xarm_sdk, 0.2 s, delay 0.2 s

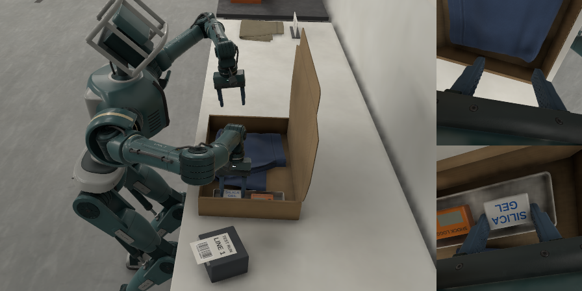R 399 -177 840, 1 -30 -95, -100 -1 0, 59. L 381 146 995, 15 0 -99, -99 -1 -15, 70. Base. Camera 409 -1174 1811, -5 79 -61, 100 7 1
right.set_servo_cartesian([398.8, -176.6, 840.0, -179.8, -17.5, -89.5])
right.set_gripper_position(455)
left.set_servo_cartesian([381.3, 145.9, 994.7, -171.5, -0.1, -89.4])
left.set_gripper_position(542)
base.move(0.0, 0.0, 0.0)

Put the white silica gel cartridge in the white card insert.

right.set_servo_cartesian([398.8, -177.5, 829.5, -179.8, -17.5, -89.5])
right.set_gripper_position(378)
left.set_servo_cartesian([381.5, 146.0, 994.9, -171.5, -0.1, -89.4])
base.move(0.1, 0.1, 0.0)
